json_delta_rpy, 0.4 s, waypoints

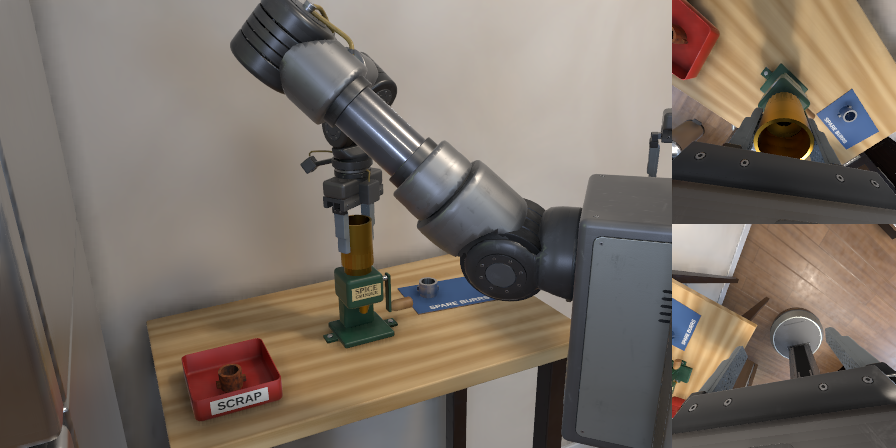R 456 29 1113, 0 0 -100, 0 -100 0, 110. L 278 556 1028, 0 0 -100, 96 -27 0, 58. Camera -648 154 1436, 85 40 -35, 41 -91 -6

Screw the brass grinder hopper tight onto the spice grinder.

{"right": {"position": {"x": 0.0, "y": 0.2, "z": 0.1}}, "left": {"position": {"x": -0.1, "y": -0.2, "z": -0.2}, "rotation": {"roll": 0.0, "pitch": 0.0, "yaw": -2.0}, "grip": 0.72}}
